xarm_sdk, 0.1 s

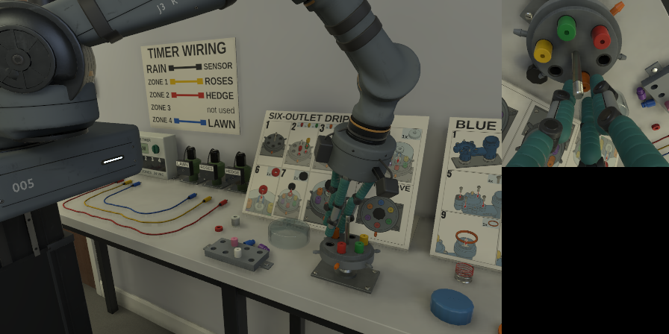R 425 373 89, -29 16 -94, -3 -99 -16, 18. Base. Camera 614 -211 388, -52 81 -28, 85 53 -4
arm.set_servo_cartesian([424.6, 373.1, 89.0, -170.3, 17.2, 0.9])
arm.set_gripper_position(117)
base.move(0.0, 0.0, 0.0)

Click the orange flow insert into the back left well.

arm.set_servo_cartesian([424.6, 373.1, 80.0, -170.3, 17.2, 0.8])
arm.set_gripper_position(66)
